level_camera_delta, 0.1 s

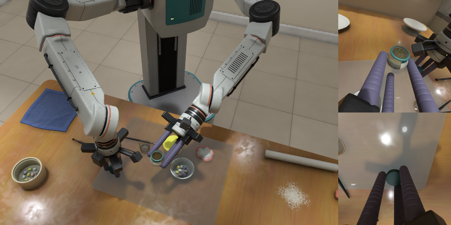R -170 796 448, 0 100 0, 47 1 -89, 34. L -25 705 423, -63 34 -70, -76 -47 45, 46. Camera 815, 0 76 65, 100 -1 0

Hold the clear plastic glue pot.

R500505501500500500513 L500500500500500500491
